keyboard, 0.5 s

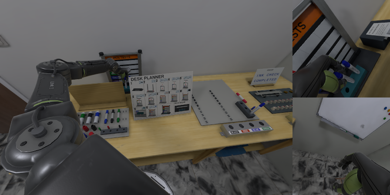R 788 240 -90, 0 100 -1, 93 -1 -36, 46, tips 15 16 124, 24 77 126, 7 77 126, -10 40 66, -22 39 60. L -171 531 668, -2 100 1, -29 0 -96, 7, tips 15 -34 124, 24 -57 125, 6 -56 125, -10 -43 56, -22 -42 51. Base. Head 34 48. Camera 655, 0 74 67, 100 0 0

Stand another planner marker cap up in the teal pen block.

R> x1 L> z26 thumb 0 18 2 index 1 -16 1 middle 0 -18 1 ring 0 1 3 little 1 3 5
